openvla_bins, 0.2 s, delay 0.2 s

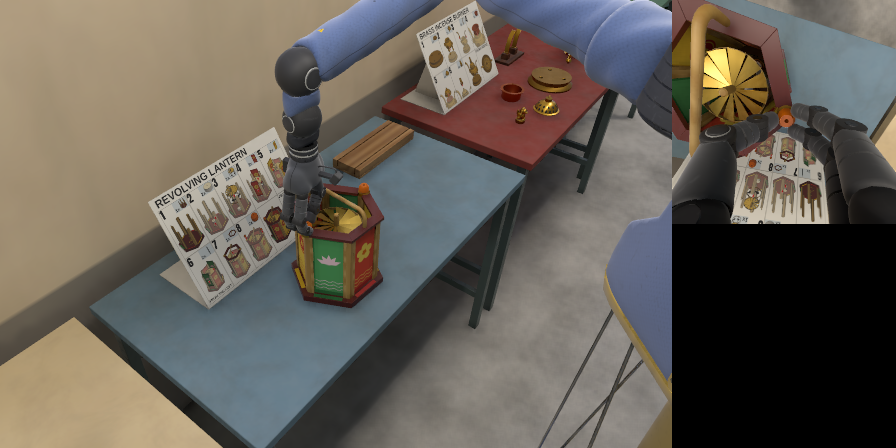R -66 -7 1283, 0 75 66, -47 58 -67, 13, tips 0 -18 177, 15 18 178, -15 16 177. Base. Camera 1078, 0 -76 -65

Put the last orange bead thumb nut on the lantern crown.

129 128 128 128 183 176 0 128 128 128 128 128 128 128 128 128 128 128 128
